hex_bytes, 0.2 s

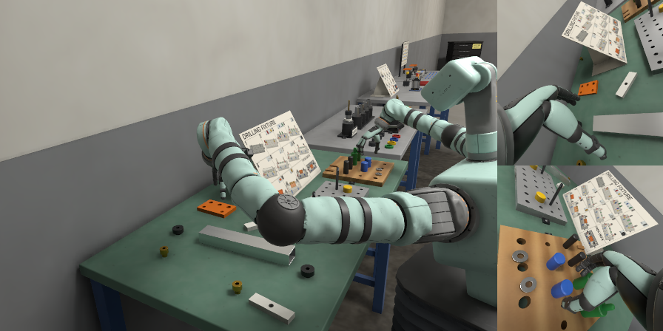R 499 502 1481, 0 100 0, -99 0 -12, 51, tips 12 7 104, 20 71 106, 6 71 105. L -92 395 902, 0 100 0, 19 0 -98, 81, tips 13 10 103, 18 -89 104, 3 -90 105. Base. Camera 589, -1 34 94, 100 4 0

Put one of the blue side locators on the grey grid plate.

7FE80B8078008008005F6800800800800800800800800800800800800800800800000800800800800800800800800800800800800
